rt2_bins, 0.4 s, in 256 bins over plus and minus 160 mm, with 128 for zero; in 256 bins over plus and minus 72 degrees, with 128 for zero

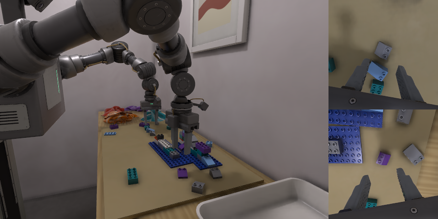R 534 -252 118, 0 0 -100, 31 -95 0, 50. L 551 191 87, 0 0 -100, -100 2 0, 50. Base. Camera 302 -756 361, 32 92 -20, 94 -33 -1

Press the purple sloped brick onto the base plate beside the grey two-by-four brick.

0 131 128 114 128 128 190 140 127 189 118 128 128 126 139 128 128 128
